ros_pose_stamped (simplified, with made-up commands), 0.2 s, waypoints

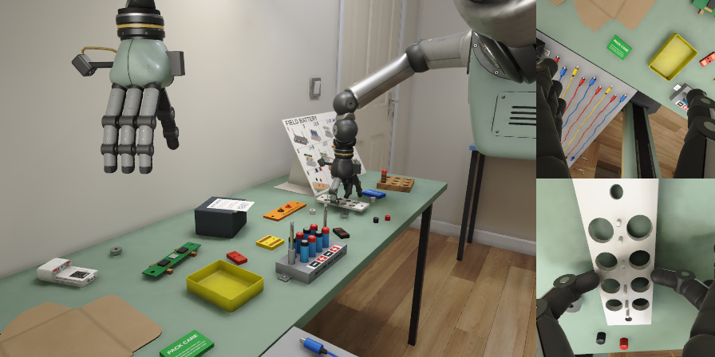R 465 -350 24, 0 -1 -100, -17 -98 1, 49, tips 0 -35 133, 23 89 139, 0 32 133, -23 89 139. L 521 399 325, 0 0 -100, 35 -94 0, 126, tips 0 76 145, 23 -74 147, 0 -74 147, -23 -74 147. Base. Camera 129 783 428, 46 -85 -27, -88 -47 -1
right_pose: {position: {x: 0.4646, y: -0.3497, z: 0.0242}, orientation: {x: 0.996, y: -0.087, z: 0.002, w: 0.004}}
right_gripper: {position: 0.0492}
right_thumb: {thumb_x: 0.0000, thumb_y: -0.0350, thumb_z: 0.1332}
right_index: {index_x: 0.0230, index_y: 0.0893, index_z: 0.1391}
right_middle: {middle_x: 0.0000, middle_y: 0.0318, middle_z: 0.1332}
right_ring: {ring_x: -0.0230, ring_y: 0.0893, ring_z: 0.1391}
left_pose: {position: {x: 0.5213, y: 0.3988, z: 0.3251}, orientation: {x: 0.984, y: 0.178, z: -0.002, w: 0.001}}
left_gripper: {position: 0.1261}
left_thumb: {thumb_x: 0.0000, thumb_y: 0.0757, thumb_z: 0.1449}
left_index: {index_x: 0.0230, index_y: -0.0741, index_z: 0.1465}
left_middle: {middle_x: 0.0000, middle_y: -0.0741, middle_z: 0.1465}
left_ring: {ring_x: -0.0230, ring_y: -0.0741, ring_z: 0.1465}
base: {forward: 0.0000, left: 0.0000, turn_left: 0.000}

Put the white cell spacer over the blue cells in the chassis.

right_pose: {position: {x: 0.4735, y: -0.3287, z: 0.0463}, orientation: {x: 0.988, y: -0.152, z: 0.002, w: 0.004}}
right_gripper: {position: 0.0339}
right_thumb: {thumb_x: 0.0000, thumb_y: -0.0272, thumb_z: 0.1304}
right_index: {index_x: 0.0230, index_y: 0.0871, index_z: 0.1407}
right_middle: {middle_x: 0.0000, middle_y: 0.0206, middle_z: 0.1295}
right_ring: {ring_x: -0.0230, ring_y: 0.0871, ring_z: 0.1407}
left_pose: {position: {x: 0.5213, y: 0.3987, z: 0.3250}, orientation: {x: 0.984, y: 0.178, z: -0.002, w: 0.001}}
